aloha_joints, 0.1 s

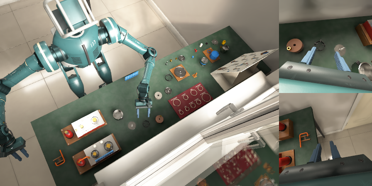R joints -6 72 20 90 -105 68 -5, 470 -579 133, 58 -1 -82, -2 -100 -1, 29. L joints 53 41 -57 97 -130 61 22, 596 164 77, 59 -28 -76, -43 -90 0, 62. Torso joints 316. Base. Camera 826 -143 1299, -29 28 -92, 52 85 9
[0.930, 0.721, -0.987, 1.688, -2.275, 1.071, 0.389, 0.56, -0.096, 1.261, 0.341, 1.564, -1.826, 1.185, -0.091, 0.26, 0.316, 0.000, 0.000, 0.000]

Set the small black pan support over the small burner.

[0.908, 0.711, -0.986, 1.626, -2.316, 1.023, 0.400, 0.56, -0.096, 1.261, 0.341, 1.563, -1.826, 1.184, -0.092, 0.26, 0.316, 0.000, 0.000, 0.000]
